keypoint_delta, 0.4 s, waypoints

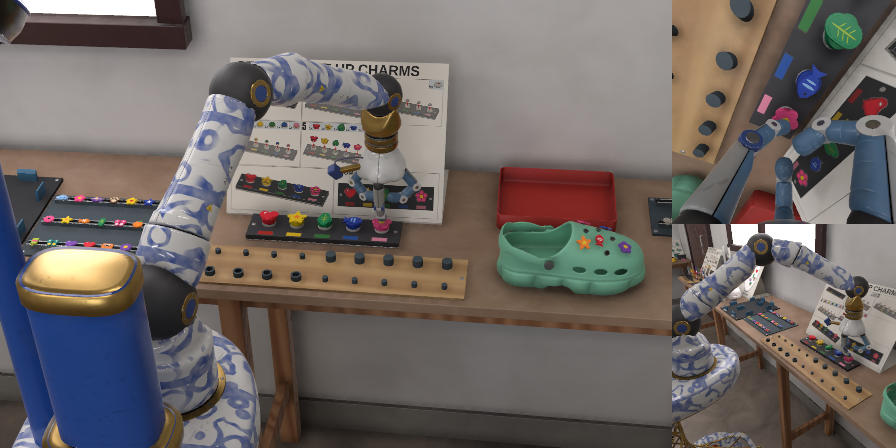R 33 1191 1708, -1 100 0, 18 0 98, 10, tips 0 0 147, 16 9 108, -17 10 108. Base. Camera 1236, -3 58 82, 100 4 0

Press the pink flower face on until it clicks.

R499518498500501495502501504t500500500i500500500m500500500
